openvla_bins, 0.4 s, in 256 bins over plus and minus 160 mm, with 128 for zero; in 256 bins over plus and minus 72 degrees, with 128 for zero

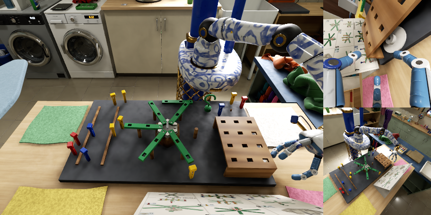R 395 176 593, -80 59 10, 50 57 66, 84, tips 0 -50 147, 43 25 146, -43 25 147. Base. Camera 614, -1 -73 -69

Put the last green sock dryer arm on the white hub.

128 129 128 127 128 129 150 128 128 128 128 128 128 128 128 128 128 128 128
